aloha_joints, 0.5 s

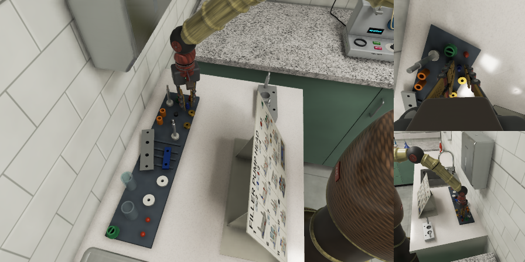R joints 12 55 21 61 0 43 44, 748 -146 43, 0 0 -100, -83 -56 0, 26. Torso joints 431. Base. Camera 480 479 779, 21 -56 -81, -94 -33 -1
[0.203, 0.961, 0.358, 1.060, 0.006, 0.757, 0.770, 0.20, 0.431, 0.000, 0.000, 0.000]

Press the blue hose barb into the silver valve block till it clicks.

[0.203, 0.984, 0.359, 1.045, 0.006, 0.749, 0.771, 0.20, 0.431, 0.000, 0.000, 0.000]
